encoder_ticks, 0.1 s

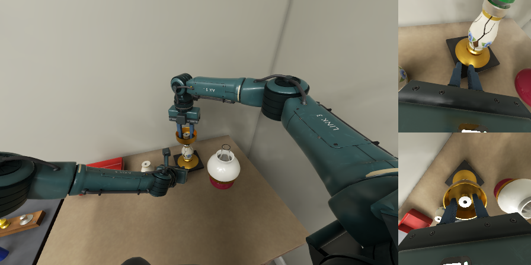R joints 97 23 -101 62 -80 86 -107, 587 -159 166, -1 0 -100, -56 -83 1, 37. L joints 86 1 -126 84 17 -40 -76, 542 -109 27, 67 -44 -60, -55 -84 0, 15. Torso joints 338. Base. Camera 110 -32 532, 76 -29 -59, -36 -93 0
3149,2304,897,2755,1133,3024,825,37,3024,2065,618,3003,2238,1588,1186,15,338,0,0,2048

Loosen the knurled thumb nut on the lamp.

3161,2303,872,2757,1150,3009,1137,37,3021,2062,615,2998,2242,1592,1185,15,339,0,0,2048
